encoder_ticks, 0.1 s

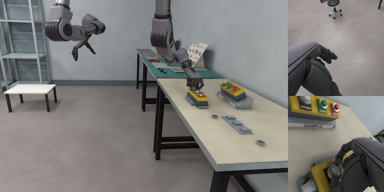R joints 10 -3 58 -36 -87 124, 392 -350 863, 2 0 -100, -42 -91 0, 13, tips 15 26 108, 22 64 110, 5 44 64, -12 42 56, -27 39 52. L joints -27 -4 126 -30 -96 123, 250 345 1023, 40 -8 -92, 49 -82 28, 96, tips 15 12 123, 26 -105 124, 5 -106 125, -16 -106 122, -40 -102 103. Torso joints 679. Base. Camera -776 -497 1211, 87 36 -34, 39 -92 4
2161,2015,2713,1638,1062,3460,13,15,26,108,22,64,110,5,44,64,-12,42,56,-27,39,52,1739,2000,3483,1711,959,3446,96,15,12,123,26,-105,124,5,-106,125,-16,-106,122,-40,-102,103,679,0,0,2048

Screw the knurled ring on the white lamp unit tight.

2246,2030,2613,1747,967,3645,0,17,35,105,21,55,106,5,44,63,-12,42,56,-27,39,52,1739,2000,3483,1712,958,3446,96,15,12,123,26,-105,124,5,-106,125,-16,-106,122,-40,-102,103,679,0,0,2048
